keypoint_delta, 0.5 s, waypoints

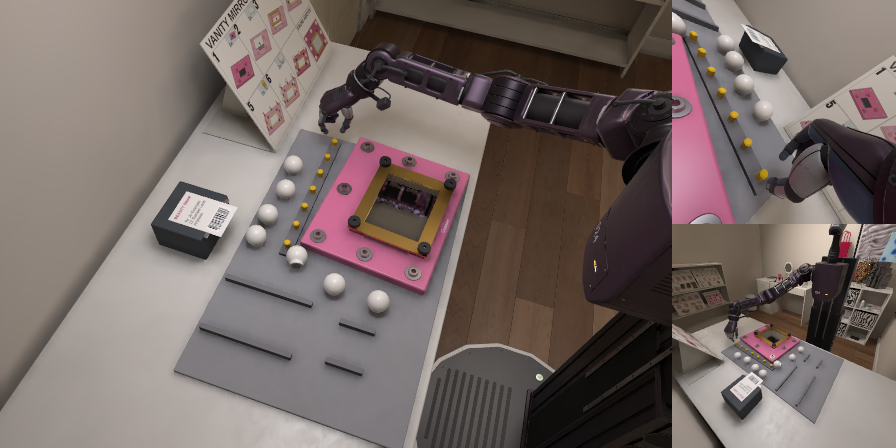R 32 874 875, 0 100 0, -99 0 -11, 14, tips 12 20 104, 13 58 105, 5 37 63, -9 34 55, -18 33 50. Base. Camera 943, 3 82 57, 100 -4 0

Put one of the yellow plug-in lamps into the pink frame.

R501536498501499500501499500t500500500i500501500m500500500r500499500l501500500 B500500500
